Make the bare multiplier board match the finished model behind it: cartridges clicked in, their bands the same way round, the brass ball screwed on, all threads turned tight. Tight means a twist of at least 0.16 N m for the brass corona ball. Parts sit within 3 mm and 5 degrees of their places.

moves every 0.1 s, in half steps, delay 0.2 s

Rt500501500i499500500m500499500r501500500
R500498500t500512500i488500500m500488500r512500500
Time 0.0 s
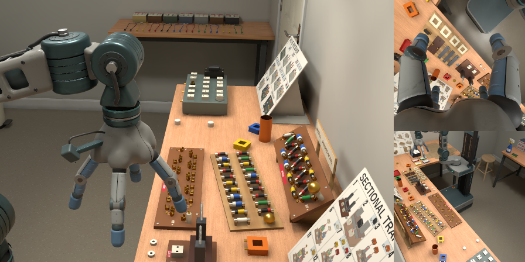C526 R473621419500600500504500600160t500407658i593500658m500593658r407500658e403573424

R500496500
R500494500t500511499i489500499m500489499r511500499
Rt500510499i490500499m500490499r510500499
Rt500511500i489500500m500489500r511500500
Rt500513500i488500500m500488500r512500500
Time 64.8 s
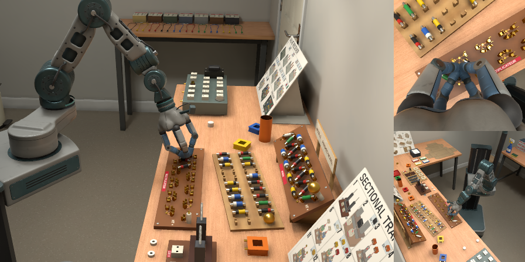C526 R496689590539589476409532474002t500490656i511500656m500510656r489500655e427574606

R503518500
R501520498m500497499
R501526498
R501524498
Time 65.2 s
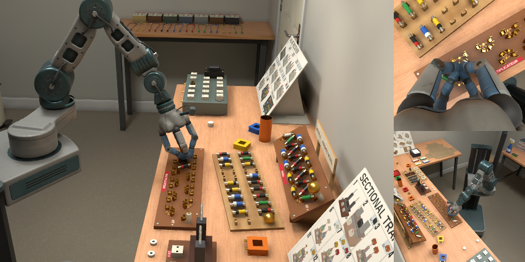C526 R496690590539589476409533474003t500489657i512500657m500511656r489500656e428575606

hold
hold
R500506500
R504484498500498503500
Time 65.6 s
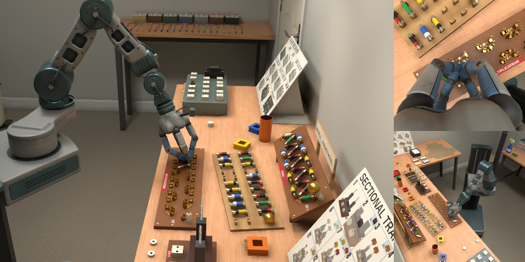C526 R496691590539589476409533474003t500489657i512500657m500511656r488500656e429576607

R519444489504492501500t500498500i500500499m500501500r499500500
R539410477512484501500t500492500i507500500m500507500r493500500
R577420454523472500500t500488501i511500501m500512501r489500501
R615448435527460498500i511500501m500511501r490500501
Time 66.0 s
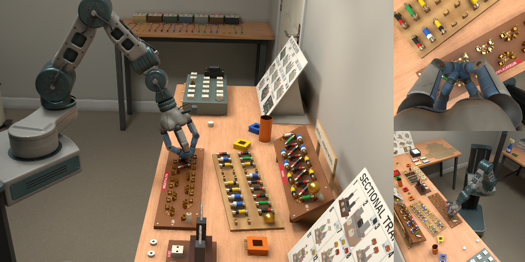C526 R498686589539589478410532472004t500488657i512500657m500512657r488500657e426573605

R636472424515454497500
R639488421500454497500t500498500
R639506427488456496500
R635524429485460493500
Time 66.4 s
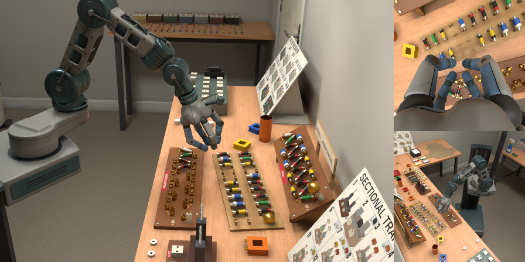C526 R519673578542591500419537455027t500477658i523500658m500523658r477500657e435572589

R614550440486466492500e596572446
R587568451488474493500
R549564473492484494500
R521548489495492496500
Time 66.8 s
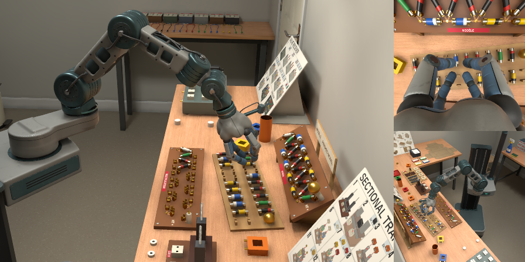C526 R547678563543590504437534430029t500476658i524500658m500524658r477500658e458584576

R505524497498496496500
R500510500
hold
hold
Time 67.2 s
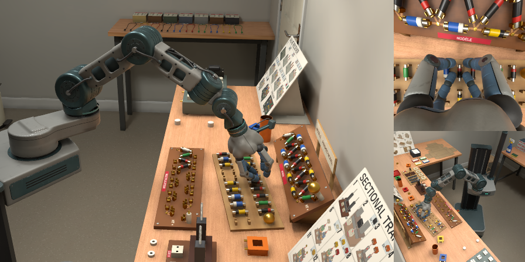C526 R554689560545589504444532424029t500476658i524500658m500524658r476500658e465592572

R500512500
R501526498
R501530498
R500526500
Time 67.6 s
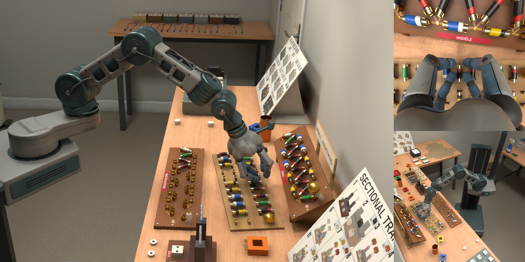C526 R553690559545589504444532424029t500476658i524500658m500524658r476500658e465593572

R500514500
hold
Rr499500500
Rt500505500i494500500m500496501r504500501
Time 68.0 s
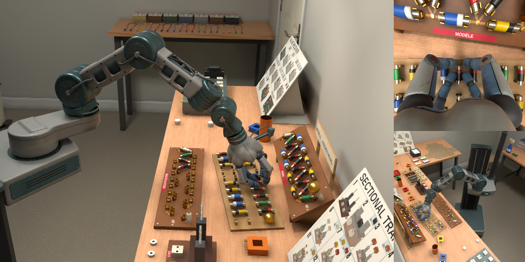C526 R554695559546589504444532424028t500476658i524500658m500523657r477500657e467595571

hold
Rt500505500i494500500m500496501
Rt500505500i494500500m500501500r499500500
Rt500505497i491500495m500491495r509500495
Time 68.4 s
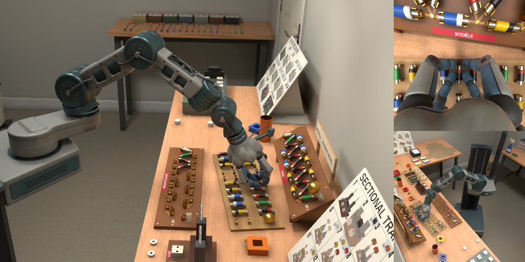C526 R554695559546589504444532424022t500480658i521500658m500520658r480500658e467595571

Rt500512493i481500488m500479488r521500488
Rt500518487i472500479m500468479r532500479
Rt500517489i474500481m500466477r534500477
Rt500514491i477500484
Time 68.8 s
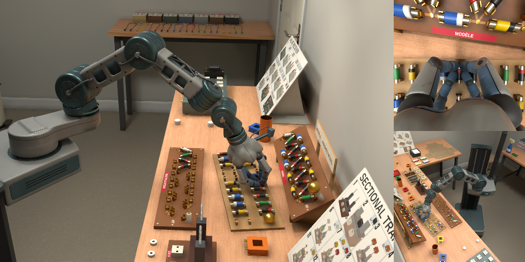C526 R554695559545589504444532424012t500487655i511500654m500518656r482500657e467595571

R499490502m500468478
R499478502
R500468500
R501464498
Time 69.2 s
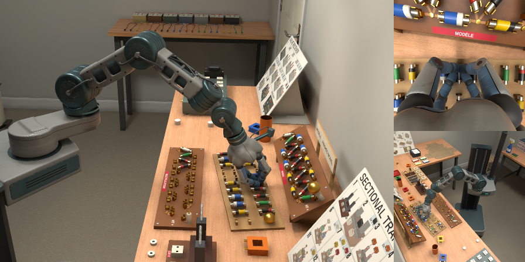C526 R554694559545589504444532424007t500490652i507500652m500516656r483500656e467595571

R500476500
hold
hold
hold
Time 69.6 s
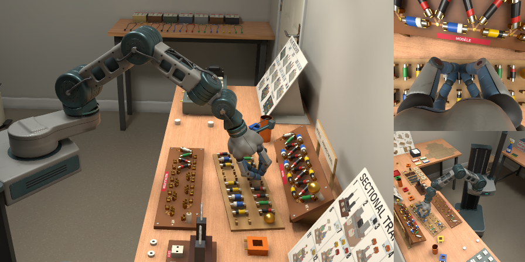C526 R554688559546589504444532424007t500490652i507500652m500516656r483500656e465592572

R500486500500502500500
R494468501502504501500
R472444506503510502500
R444430509505520504500
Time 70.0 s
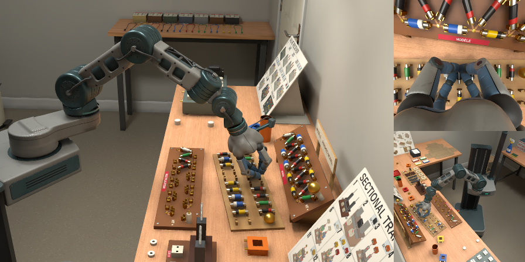C526 R554686559545589504443532424007t500490652i507500652m500516656r483500656e465591572

R407440518509528505500
R376460525513536506500
R359480526516540505500
R356498527516542502500
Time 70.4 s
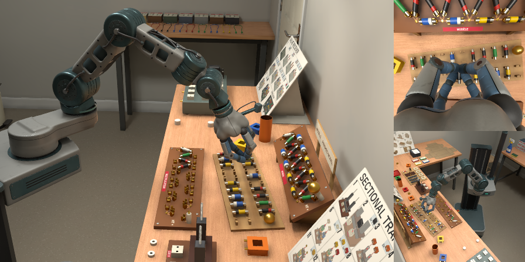C526 R539674562544590502431535436007t500490652i507500652m500516656r483500656e453581577

R359522526507544498500
R366542527497544495500
R393564523491538493500
R428576514491528493500
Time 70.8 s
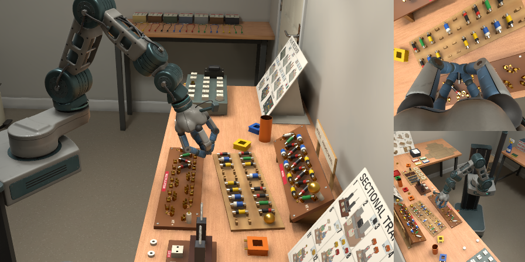C526 R509675568545589495416540463007t500490652i507500652m500516656r483500656e430570587

R465568506495518496500
R486546502498510499500
R494526501
R499514502
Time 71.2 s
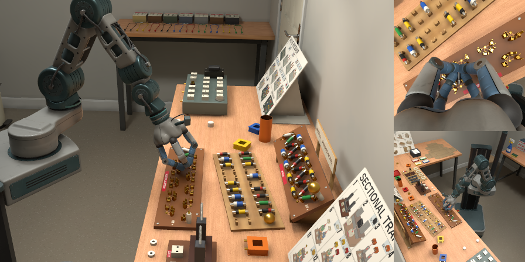C526 R496689570547586483413543477007t500490652i507500652m500516656r483500656e427571592

hold
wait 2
R498502499
R497506500
R499508502
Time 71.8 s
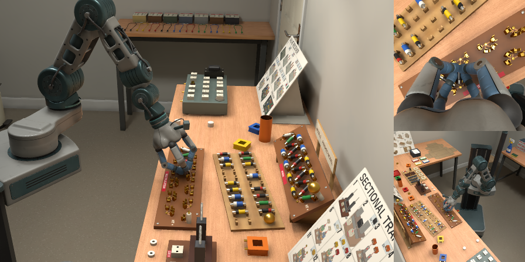C526 R496691570547586482412543478007t500490652i507500652m500516656r483500656e430573592

R500508500
R500510500
R500512500
R500510500500500500500r533499477
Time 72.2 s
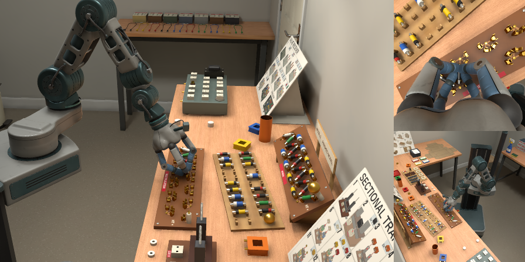C526 R496693570547586482412543478007t500490652i507500652m500516656r483500656e431574592

Rm499469478r533499477
Rm499469478r533499477
Rm499469478r533499477
Rt500510494i483500489m499476485r526499484
R500504500t500503498i494500497m500491496r509500496
R500500500t500499500i501500500m500501500r499500500
R500500500t500497500i503500500m500503500r497500500
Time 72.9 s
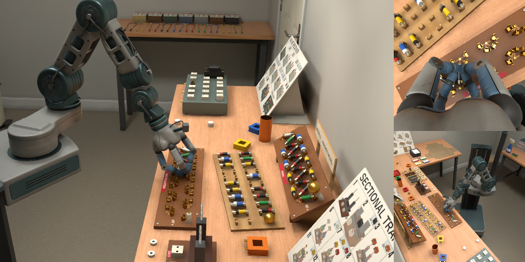C526 R496693570548586482413544478007t500490652i507500652m500516656r483500656e431574592

R499498502499500502500t500496500i505500500m500504500r496500500
R498486506490498513500
R497470508485498522500t500499500i502500500
R498474506489498517500r500500499
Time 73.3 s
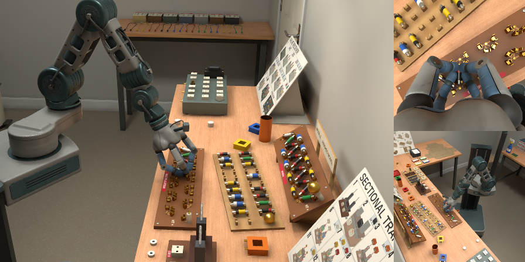C526 R496693570547586482412543478015t500486653i511500652m500520656r479500657e431574592

Rt500496502i506500502m500502500r499500500
Rt500493503i509500504m500503500r498500500
Rt500498504i504500505m500496501r504500501
Rt500506503i496500504m500490501r510500501
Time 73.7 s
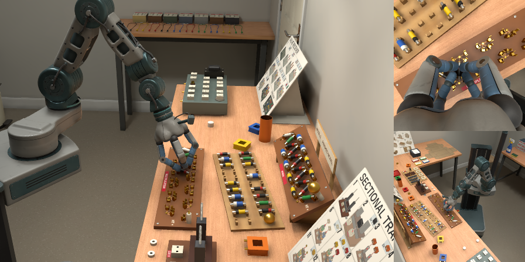C526 R495689571538589476409532474019t500484653i513500652m500522657r478500656e429572596

Rt500509502i492500502
Rt500502499i496500499m500496498r504500498
Rt500511494i484500491m500484491r516500491
Rt500505498i493500497m500493497r507500497
